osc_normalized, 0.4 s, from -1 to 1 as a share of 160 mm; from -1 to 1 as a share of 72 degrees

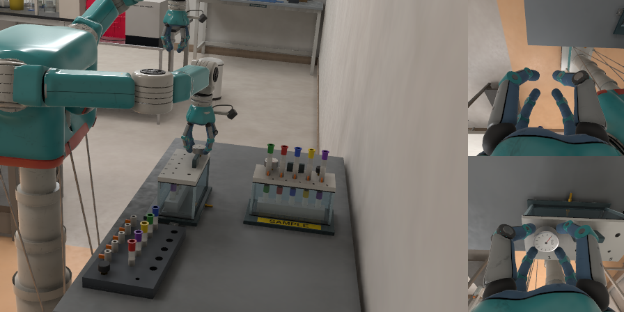R 451 38 973, 0 0 -100, -74 -67 0, 47, tips 0 -30 123, 30 0 123, 0 31 123, -30 0 123. L 321 440 1171, -1 -1 -100, 66 -75 0, 33, tips 0 23 123, 23 0 123, 0 -23 123, -23 0 123. Base. Camera 564 -1541 1555, -1 93 -36, 100 4 8

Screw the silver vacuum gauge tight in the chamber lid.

[0.000, -0.001, 0.002, -0.001, 0.001, 0.628, 0.25, 0.000, 0.000, 0.000, 0.000, 0.000, 0.000, 0.000, 0.000, 0.000, 0.000, 0.000, 0.000, 0.000, 0.000, 0.000, 0.000, 0.000, 0.000, 0.48, 0.000, 0.000, 0.000, 0.000, 0.000, 0.000, 0.000, 0.000, 0.000, 0.000, 0.000, 0.000, 0.000, 0.000, 0.000]
